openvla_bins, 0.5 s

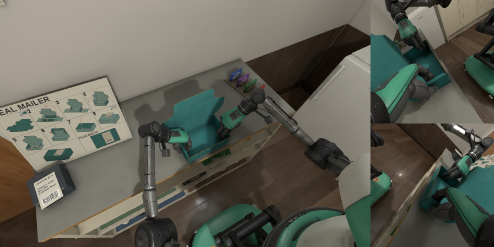R 199 42 841, -2 52 85, -89 38 -25, 7, tips 15 52 122, 24 74 124, 6 74 123, -10 43 56, -22 42 51. L -14 121 797, 7 65 76, -90 37 -24, 4, tips 17 -43 124, 23 -62 123, 6 -61 124, -11 -45 57, -22 -42 51. Base. Camera 1578, 0 -53 -85

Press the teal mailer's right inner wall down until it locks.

128 130 133 101 141 121 1 129 130 128 128 127 128 128 128 128 128 128 128 128 128 128 128 128 128 128 128 128 0 128 126 126 128 126 129 128 128 129 128 128 128 128 128 128 128 128 128
